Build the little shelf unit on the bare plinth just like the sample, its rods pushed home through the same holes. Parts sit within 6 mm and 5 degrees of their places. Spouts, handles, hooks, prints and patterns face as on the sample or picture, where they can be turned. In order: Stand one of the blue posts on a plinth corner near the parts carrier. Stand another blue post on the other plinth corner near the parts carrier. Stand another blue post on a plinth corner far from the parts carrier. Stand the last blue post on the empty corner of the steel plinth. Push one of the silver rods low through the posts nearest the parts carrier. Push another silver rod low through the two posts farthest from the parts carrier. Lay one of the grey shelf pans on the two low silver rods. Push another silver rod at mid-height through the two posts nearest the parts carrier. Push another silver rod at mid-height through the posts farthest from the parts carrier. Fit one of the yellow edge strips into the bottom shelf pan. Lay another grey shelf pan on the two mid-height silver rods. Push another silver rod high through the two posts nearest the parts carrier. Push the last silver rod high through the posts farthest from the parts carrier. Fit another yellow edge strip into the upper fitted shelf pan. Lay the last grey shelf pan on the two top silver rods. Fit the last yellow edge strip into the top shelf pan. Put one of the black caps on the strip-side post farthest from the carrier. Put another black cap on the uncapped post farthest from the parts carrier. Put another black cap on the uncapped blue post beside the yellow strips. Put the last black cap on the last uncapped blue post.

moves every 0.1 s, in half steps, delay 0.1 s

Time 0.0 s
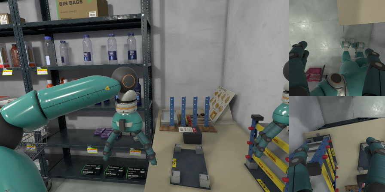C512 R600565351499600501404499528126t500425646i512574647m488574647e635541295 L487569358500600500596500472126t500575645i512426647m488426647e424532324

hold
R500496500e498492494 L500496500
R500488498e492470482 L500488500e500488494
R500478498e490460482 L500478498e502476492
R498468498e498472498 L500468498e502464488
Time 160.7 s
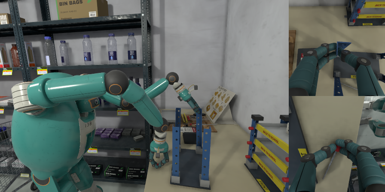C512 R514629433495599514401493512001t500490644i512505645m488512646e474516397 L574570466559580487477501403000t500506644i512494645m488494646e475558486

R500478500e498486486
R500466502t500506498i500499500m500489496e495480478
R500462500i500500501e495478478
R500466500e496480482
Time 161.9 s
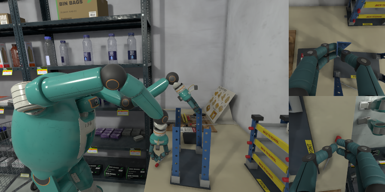C512 R514620433495599514401493512000t500492644i512508646m488506644e473512392 L574570466559580487477501403000t500506644i512494645m488494646e475558486

R498538500
R502534498
R502526502
R500518500
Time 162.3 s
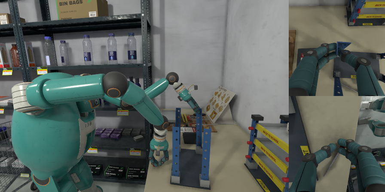C512 R514628433494599514401493512003t500490646i512510647m488509646e474518391 L574570466559580487477501403000t500506644i512494645m488494646e475558486

R500510500
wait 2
Rt500499500
Rt500495500i500504500m500504500
Rt500489500i500508500m500508500
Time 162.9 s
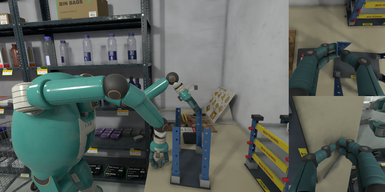C512 R514629433495599514401493512003t500489645i512510647m488510646e474519391 L574570466559580487477501403000t500506644i512494645m488494646e475558486

Rt500488500m500508500
Rt500490500
Rt500493500
Rt500496500
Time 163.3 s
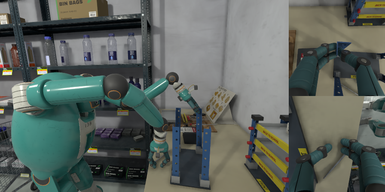C512 R514629433495599514401493512020t500479645i512517647m488517646e474519391 L574570466559580487477501403000t500506644i512494645m488494646e475558486

Rt500498500
hold
Rt500501501
Rt500502501
hold
Rt500503500
R498502500500502500500t500503500
R496502500498510498500e500498500
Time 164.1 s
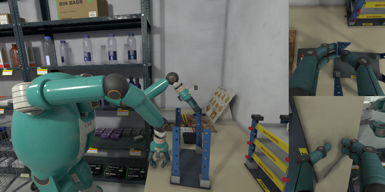C512 R514629433495599514401493513021t500479646i512518647m488518646e474519391 L574570466559580487477501403000t500506644i512494645m488494646e475558486

R496504500494518498500t500502500e500496502
R496504500494520498500e500496504
R496504500494518496500t500501500e500496504
R496504500496512498500
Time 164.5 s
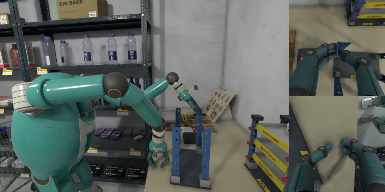C512 R514629433499599510403497526019t500481645i512518647m488518646e474518392 L574570466559580487477501403000t500506644i512494645m488494646e475558486

R498504500498504500500
hold
Ri500501500
R498502500
R502496498t500500501
R504486498
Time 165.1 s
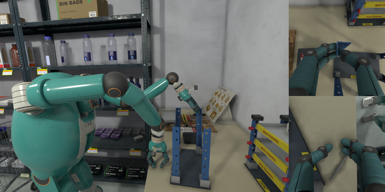C512 R513629433500600509404497528019t500482645i512518646m488518646e474518392 L574570466559580487477501403000t500506644i512494645m488494646e475558486

R504476500500506500500t500499500
R500472502500514500500
R490474504500526500500e496474496
R480478510500532500500e494474496
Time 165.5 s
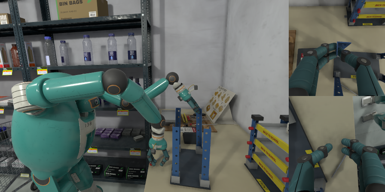C512 R514624433500600509406497535020t500481646i512518647m488518646e473513391 L574570466559580487477501403000t500506644i512494645m488494646e475558486

R472490517502534500500
R470496519502534500500
R468502517500530502500
R476502513500526502500
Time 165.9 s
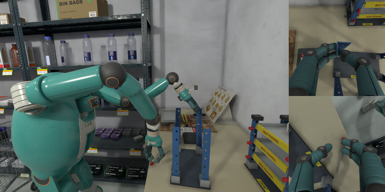C512 R508622436503599510418497557020t500481646i512518647m488518646e472507395 L574570466559580487477501403000t500506644i512494645m488494646e475558486

R486502506
R494502504500504500500
hold
R500500500
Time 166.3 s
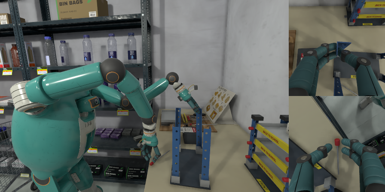C512 R505622438503600509424496564020t500481646i512518647m488518646e472506397 L574570466559580487477501403000t500506644i512494645m488494646e475558486

hold
R502510504500502500500
R504522508
R502524506
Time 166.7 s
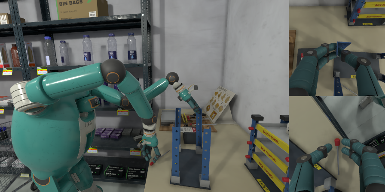C512 R506624438503600509424496565020t500481646i512518647m488518646e472508398 L574570466559580487477501403000t500506644i512494645m488494646e475558486

R502520502
R502518502
R500516502
hold
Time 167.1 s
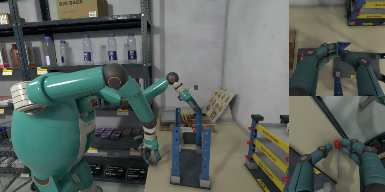C512 R506628439503600509424496565020t500481646i512518647m488518646e473511399 L574570466559580487477501403000t500506644i512494645m488494646e475558486

hold
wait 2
R500502502
R500504502
hold
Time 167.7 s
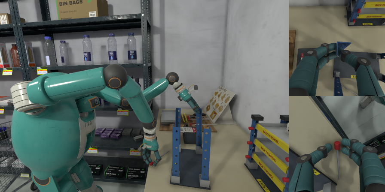C512 R506629439503600509424496565020t500481645i512518647m488518646e473511399 L574570466559580487477501403000t500506644i512494645m488494646e475558486

hold
Rt500505500i500495500m500495500
hold
Ri500495500
Rt500505500i500495500m500495500
Rt500500501i500499500m500495500
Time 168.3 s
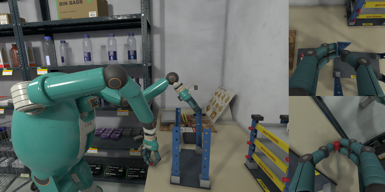C512 R506629439503600509424497565012t500485645i512514647m488514646e473511399 L574570466559580487477501403000t500506644i512494645m488494646e475558486

Rt500499500m500495500
Rt500506497i500495498m500497498
Rt500517493i500487495m500490495
Rt500526486i500480491m500483491
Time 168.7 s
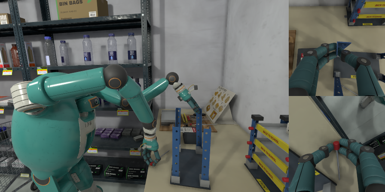C512 R506629439503600509424497565008t500486645i512513647m488511646e473511399 L574570466559580487477501403000t500506644i512494645m488494646e475558486

R500502500t500523488i500482492m500484492
Rt500523487i500480490m500483492
Rt500523487i500478490m500483492
hold
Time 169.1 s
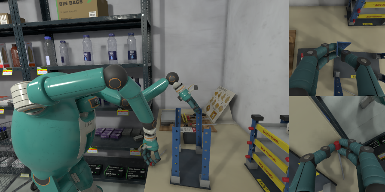C512 R506629439503600509424496565005t500488644i512513646m488510645e473512399 L574570466559580487477501403000t500506644i512494645m488494646e475558486

hold
Rt500512495i500489496m500491497
Rt500499500i500499500m500500501
Rt500498500i500501500m500501500
Rt500498500i500503500m500503500
Rt500497500i500504500m500504500
Rm500504500
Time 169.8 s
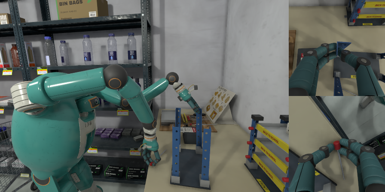C512 R506629439503600509424496565011t500486645i512515647m488512646e473512399 L574570466559580487477501403000t500506644i512494645m488494646e475558486

Rt500497500
hold
hold
Rt500498500
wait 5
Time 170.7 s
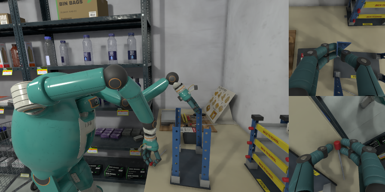C512 R506629439503600509424496565016t500483644i512517647m488515646e473512399 L574570466559580487477501403000t500506644i512494645m488494646e475558486

hold
R502500498500496500500
R506502496500488500500
R510502494498480500500t500500501m500501500
R512502492498478500500t500501500
R514504492498478500500t500500501i500497499
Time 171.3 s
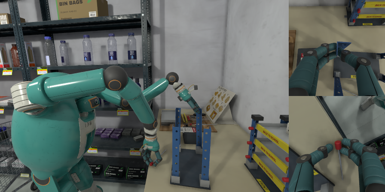C512 R507629438502600509418497557017t500483644i512521648m488515646e474514397 L574570466559580487477501403000t500506644i512494645m488494646e475558486

R514504492498480500500i500495498
R512504492500484500500i500492497
R508504494500492500500i500488497
Ri500486496
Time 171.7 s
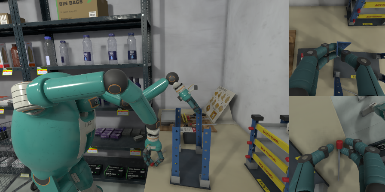C512 R509629437500600509411496546018t500486644i512527648m488516646e474516395 L574570466559580487477501403000t500506644i512494645m488494646e475558486

Rt500497501i500484495
Rt500496501i500482495
R504502496498502498500i500481494
R500500496494506498500i500479494
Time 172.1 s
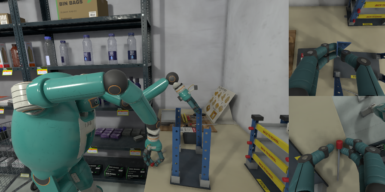C512 R508629437500600508411496546019t500485644i512526648m488515646e474516395 L574570466559580487477501403000t500506644i512494645m488494646e475558486

R498500494494510498500t500496502i500478493e500494506
R498504496496508498500i500478493
Rt500498501i500479492e502504498
R502506494498502498500i500479492
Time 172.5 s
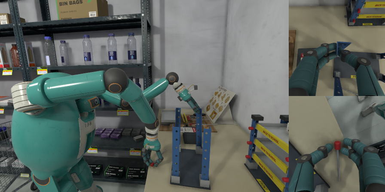C512 R507629437501600505413498550020t500482645i512522648m488515646e474515396 L574570466559580487477501403000t500506644i512494645m488494646e475558486

R504506494t500499500i500479491
Rt500501500i500478491
hold
Rt500503501i500493498m500497501
Rt500504501i500496499
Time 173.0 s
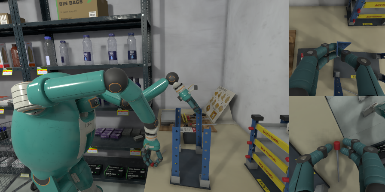C512 R507629437502600505414499551019t500482645i512521647m488515646e474514397 L574570466559580487477501403000t500506644i512494645m488494646e475558486

Ri500497499m500497501
Rt500505500i500497499m500495500
Rt500505500m500495500
Rt500503500i500496499m500497500
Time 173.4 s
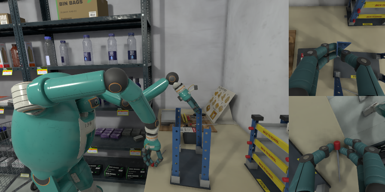C512 R508629437502600505414499551015t500486646i512525648m488512647e474514396 L574570466559580487477501403000t500506644i512494645m488494646e475558486

Rt500505498i500491498m500496498
Rt500511495i500486496m500491496
Rt500515492i500482494m500488494
hold
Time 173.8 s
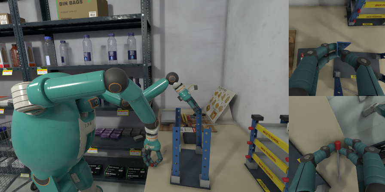C512 R507629437502600505414499551010t500490644i512523647m488511646e474515396 L574570466559580487477501403000t500506644i512494645m488494646e475558486

Rt500512495m500487495
Rm500486495
Rt500510496m500488495
hold
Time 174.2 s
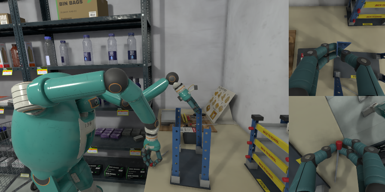C512 R507629437501600505414499551008t500491643i512522647m488511646e474515396 L574570466559580487477501403000t500506644i512494645m488494646e475558486

hold
R504500496
R504496496m500486494
hold
R506496498
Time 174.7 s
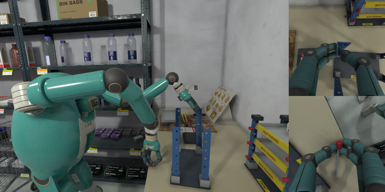C512 R507629437501600505414498551007t500492643i512521647m488512646e474514396 L574570466559580487477501403000t500506644i512494645m488494646e475558486

hold
Ri500490496m500484493
R500502502t500506497i500496498m500488495
R506498500t500507497i500496499
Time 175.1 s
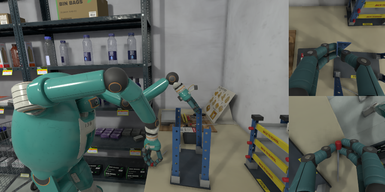C512 R508629436502600505414499551007t500490644i512517646m488511646e474514396 L574570466559580487477501403000t500506644i512494645m488494646e475558486

R514496498
R518492498m500489496
R516488498
R512480498
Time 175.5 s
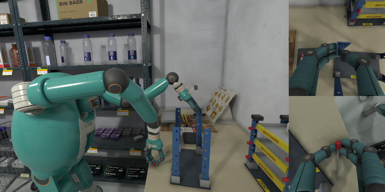C512 R511627436502600505414499551007t500490644i512518646m488511646e474515395 L574570466559580487477501403000t500506644i512494645m488494646e475558486

R506476498
R504474500
R504478500
hold
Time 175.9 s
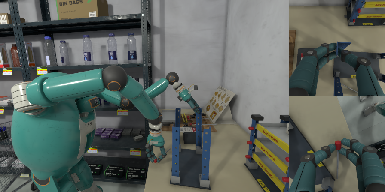C512 R513622436502600505414499551007t500490644i512518646m488511647e473511394 L574570466559580487477501403000t500506644i512494645m488494646e475558486

R500496500
R500500502
hold
Rm500488495
hold
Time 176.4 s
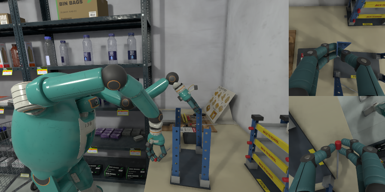C512 R513621436502600505414499551007t500490644i512518646m488510647e473511394 L574570466559580487477501403000t500506644i512494645m488494646e475558486

hold
hold
Rt500513495i500488496
hold
Ri500489496
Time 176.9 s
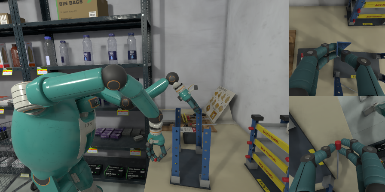C512 R513621436502600505414499551006t500490645i512516646m488511647e473511394 L574570466559580487477501403000t500506644i512494645m488494646e475558486

hold
Rt500513494
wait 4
R490500506504506500500
R478502513506516498500
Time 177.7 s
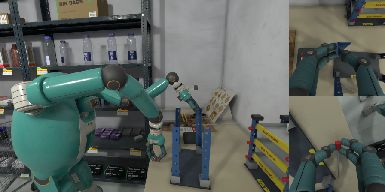C512 R512621436502600506415499552006t500490645i512516646m488511647e473511394 L574570466559580487477501403000t500506644i512494645m488494646e475558486

R467504521510526498500
R457504529514530496500
R455504535516534496500
R455502539518536498500
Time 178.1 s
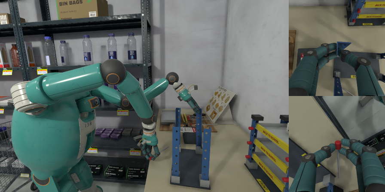C512 R503622442507599514428495569006t500490645i512516646m488511647e472505398 L574570466559580487477501403000t500506644i512494645m488494646e475558486

R459500543520538499500
R461500547520538499500
R465498549520538499500
R471494551520538501500
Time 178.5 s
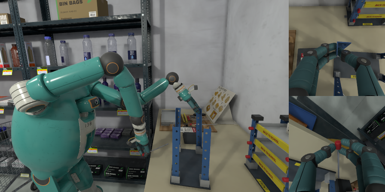C512 R495622452513596526450484585006t500490645i512516646m488511647e468498411 L574570466559580487478501403000t500506644i512494645m488494646e475558486

R477492553522538503500
R481490554524536503500
R485490556524536505500
R489490556524538507500
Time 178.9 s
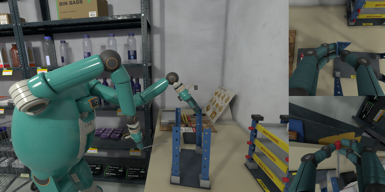C512 R491620463519591537476467592006t500490645i512516646m488511647e465497420 L574570466559580487478501403000t500506644i512494645m488494646e475558486

R495488558526538507500
R501488556528538507500
R505486554528536509500
R509484546526532509500e512516482
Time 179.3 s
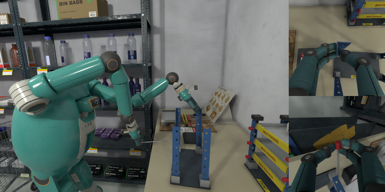C512 R490617476525584548505449586006t500490645i512516646m488511647e465499422 L574570466559580487477501403000t500506644i512494645m488494646e475558486

R513488530518522508500e511514478
R514492514510512504500e510510482
R510498506
hold
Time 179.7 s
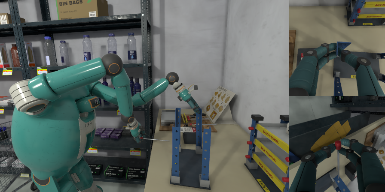C512 R493615480528580553517442580006t500490645i512516646m488511647e467500419 L574570466559580487478501403000t500506644i512494645m488494646e475558486

hold
hold
R510500494500500498500
R522500489
R526502487500498498500
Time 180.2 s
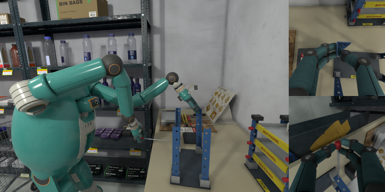C512 R495615479529580553516442579006t500490645i512516646m488511647e468501417 L574570466559580487477501403000t500506644i512494645m488494646e475558486

R526502489498498498500
R524504493
R520504495
R518502498
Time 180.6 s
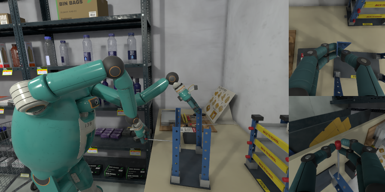C512 R500616478529580552515442580006t500490645i512516646m488511647e469503414 L574570466559580487477501403000t500506644i512494645m488494646e475558486

R516498498
R510498498
hold
hold
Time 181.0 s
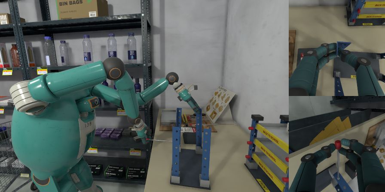C512 R502616478528580553515442580006t500490645i512516646m488510647e470504412 L574570466559580487477501403000t500506644i512494645m488494646e475558486

R512500496
R516500496
R516498496
hold
hold
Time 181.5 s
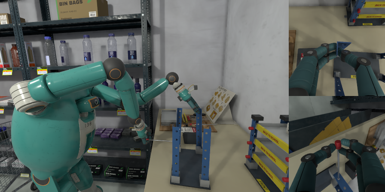C512 R502616477528580553515442580006t500490645i512516646m488510647e470505412 L574570466559580487477501403000t500506644i512494645m488494646e475558486

R514498498
hold
hold
hold
hold
Rt500519490i500484493m500486493
Rt500520489m500485493
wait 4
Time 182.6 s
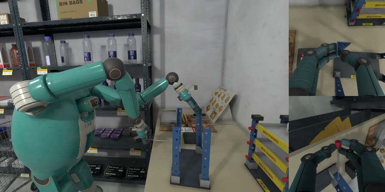C512 R502616477528580553515442580006t500490644i512516646m488510646e470505412 L574570466559580487477501403000t500506644i512494645m488494646e475558486

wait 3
R520498495
R524498493
hold
R518496496
hold
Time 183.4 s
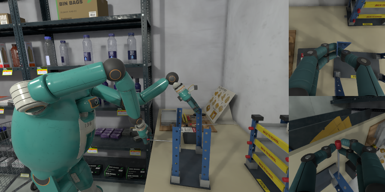C512 R503616477528580553515442580006t500490644i512516646m488510646e470505411 L574570466559580487477501403000t500506644i512494645m488494646e475558486

hold
R530496493
R544496489
R556496487
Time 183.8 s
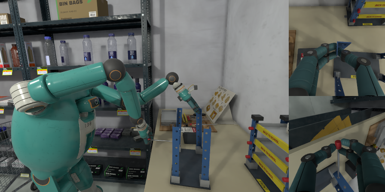C512 R506616476528581553515442580006t500490644i512516646m488510646e471506409 L574570466559580487477501403000t500506644i512494645m488494646e475558486

R562496484502502498500
R566496484
R564496482
R564494482500502498500
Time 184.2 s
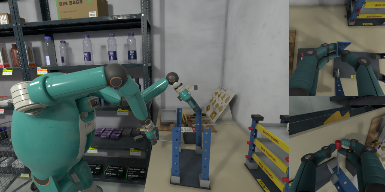C512 R516616474527580553515442580006t500491644i512516646m488510646e473512403 L574570466559580487478501403000t500506644i512494645m488494646e475558486

R566494482
R566494484
R564496482
R558496483
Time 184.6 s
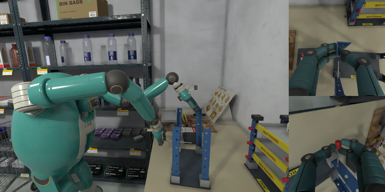C512 R526616472527581553515442580006t500491644i512517646m488510646e474518399 L574570466559580487478501403000t500506644i512494645m488494646e475558486

R550496487
R536496489
hold
R516496496
